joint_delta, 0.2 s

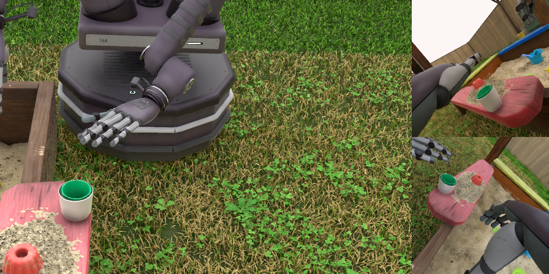R joints 4 19 -12 113 -21 7 -1, 592 -387 468, 0 0 -100, 100 0 0, 114, tips 15 -24 137, 21 109 141, 4 109 141, -13 110 136, -28 111 118. L joints -8 61 15 96 -20 -31 -20, 714 -135 388, 39 -40 -83, -61 56 -56, 30, tips 61 -118 83, 26 -156 115, 4 -171 116, -18 -161 111, -41 -136 96. Torso joints 55. Camera 1827 -153 1204, -81 17 -56, 14 99 10

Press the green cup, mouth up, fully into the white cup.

done
